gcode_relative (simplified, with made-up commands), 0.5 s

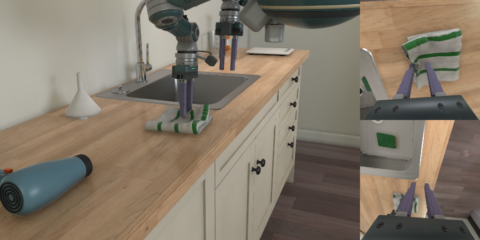R 299 -67 1043, -5 16 -99, -95 -31 0, 24. L 314 122 938, -5 13 -99, -27 95 14, 30. Camera -398 922 1280, 64 -69 -33, -74 -67 -3

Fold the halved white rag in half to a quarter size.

T2 G91 G1 X4.8 Y-30.3 Z9.5 A-6.9 B-3.0 C0.2 S21.6
